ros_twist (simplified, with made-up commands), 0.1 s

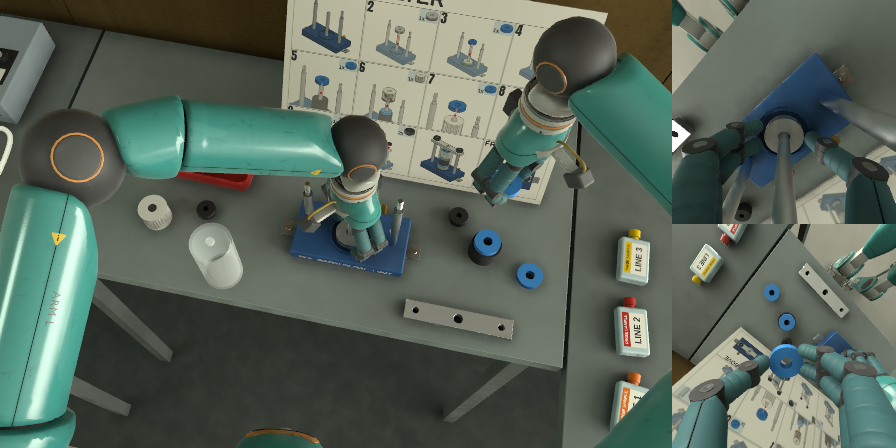R 518 -234 198, 0 0 -100, -65 76 0, 30, tips 0 -23 145, 12 23 146, -12 24 147. L 492 -39 43, 0 0 -100, 76 65 0, 46, tips 0 32 145, 12 -31 146, -12 -32 147. Base. Camera 116 -65 905, 40 5 -91, 13 -99 0

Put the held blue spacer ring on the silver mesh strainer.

right_twist: {linear: {x: 0.000, y: 0.000, z: 0.000}, angular: {x: 0.00, y: 0.00, z: 0.00}}
right_gripper: {position: 0.015}
right_thumb: {thumb_x: 0.000, thumb_y: 0.000, thumb_z: 0.000}
right_index: {index_x: 0.000, index_y: 0.000, index_z: 0.000}
right_middle: {middle_x: 0.000, middle_y: 0.000, middle_z: 0.000}
left_twist: {linear: {x: 0.000, y: 0.000, z: 0.045}, angular: {x: 0.00, y: 0.00, z: 0.00}}
left_gripper: {position: 0.046}
left_thumb: {thumb_x: 0.000, thumb_y: 0.000, thumb_z: 0.000}
left_index: {index_x: 0.000, index_y: -0.011, index_z: 0.000}
left_middle: {middle_x: 0.000, middle_y: 0.000, middle_z: 0.000}
cmd_vel: {linear: {x: 0.000, y: 0.000}, angular: {z: 0.00}}
